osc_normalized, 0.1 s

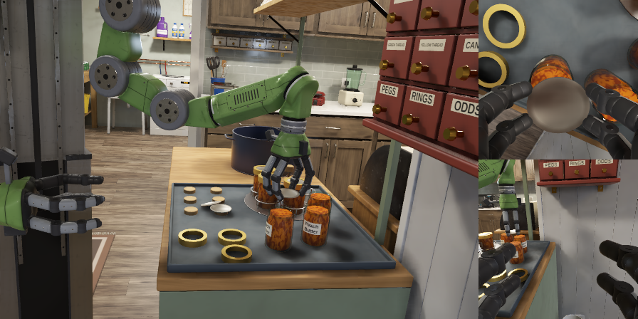R 451 30 227, 32 95 0, 95 -32 -1, 81, tips 18 -49 147, 18 48 146, -18 48 146, -18 -49 147. L 398 501 156, -1 1 -100, -1 100 1, 51, tips 18 34 147, 18 -33 147, -18 -34 146, -18 34 146. Base. Camera 1091 -132 485, -79 55 -27, 56 83 7

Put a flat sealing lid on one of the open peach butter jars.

[-0.013, 0.010, 0.005, 0.000, 0.000, 0.000, -0.29, 0.000, 0.000, 0.000, 0.000, 0.000, 0.000, 0.000, 0.000, 0.000, 0.000, 0.000, 0.000, -0.012, 0.009, 0.001, 0.000, 0.000, 0.000, 0.42, 0.000, 0.000, 0.000, 0.000, 0.000, 0.000, 0.000, 0.000, 0.000, 0.000, 0.000, 0.000, 0.000, 0.000, 0.000]
